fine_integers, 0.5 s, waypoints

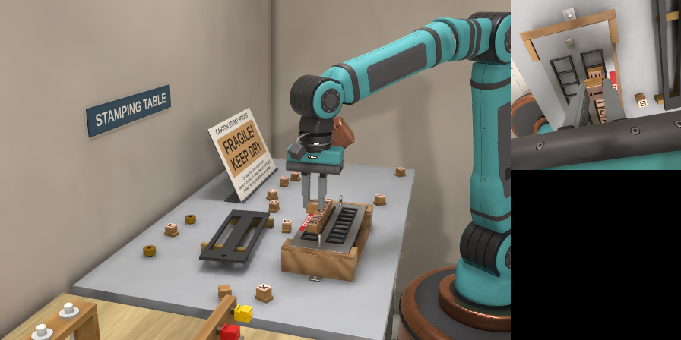R 607 354 126, 0 -1 -100, 95 -30 0, 20. Camera 714 1428 527, 1 -96 -29, -100 -1 -1
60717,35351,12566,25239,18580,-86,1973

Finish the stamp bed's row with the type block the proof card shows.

61444,37729,11035,25371,18499,39,1373
